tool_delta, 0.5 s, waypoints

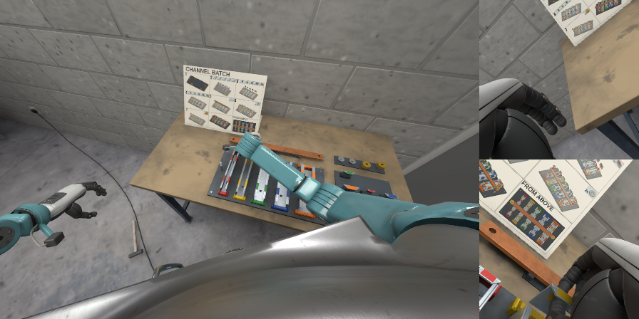R 58 571 453, 4 99 12, 33 -13 93, 0, tips 17 40 106, 19 54 107, 7 44 67. L -460 503 179, 0 99 14, -1 14 -99, 50, tips 15 -14 125, 21 -79 126, 4 -79 125. Base. Head -15 55. Camera 639, 0 82 57, 100 0 0

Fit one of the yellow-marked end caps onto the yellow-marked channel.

R500492530498501503501t500502499i500499499m500500500 L500500500500500500501t500500500i500501500m500499500 B500500500
